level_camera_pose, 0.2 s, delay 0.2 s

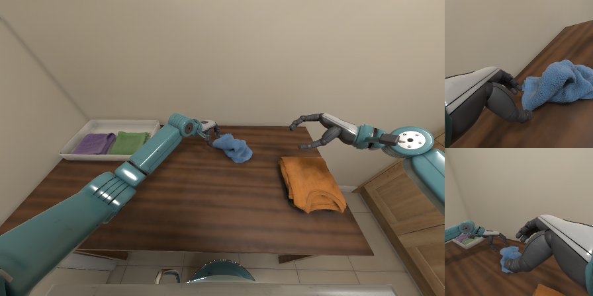R 236 322 332, -83 55 0, -17 -25 95, 56, tips 15 11 124, 21 82 125, 4 83 125. L -38 496 489, 24 97 5, -37 14 -92, 52, tips 15 -13 125, 21 -81 125, 4 -81 125. Base. Head 0 49. Camera 1353, 0 75 66, 100 0 0
R559580333417555500483475595056t500500500i500500500m500500500 L490624372524597505463514408052t500500500i500500500m500500500 B500500500 E500500

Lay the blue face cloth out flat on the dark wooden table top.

R559580333417555500483475595057m500501499 L493631373524597505463514408053i500499500m500499500 E501500
